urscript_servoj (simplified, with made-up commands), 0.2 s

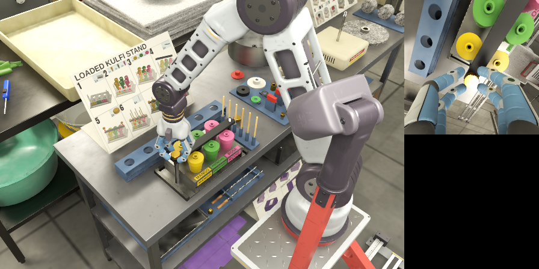R joints -16 22 125 0 33 166, 646 120 147, 0 0 -100, -87 -50 0, 22, tips 19 -19 147, 18 19 147, -18 18 147, -18 -19 147. Torso joints 503. Camera 36 609 992, 51 -50 -70, -70 -72 0
servoj([-0.2793, 0.3807, 2.1848, 0.0062, 0.5785, 2.8963])
rq_move(210)
set_thumb([0.019, -0.019, 0.147])
set_index([0.018, 0.019, 0.147])
set_middle([-0.018, 0.018, 0.147])
set_ring([-0.018, -0.019, 0.147])
set_torso([0.503])

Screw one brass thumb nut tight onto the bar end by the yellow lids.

servoj([-0.2816, 0.3800, 2.1861, 0.0051, 0.5784, 2.7819])
rq_move(213)
set_thumb([0.018, -0.019, 0.147])
set_middle([-0.018, 0.019, 0.147])
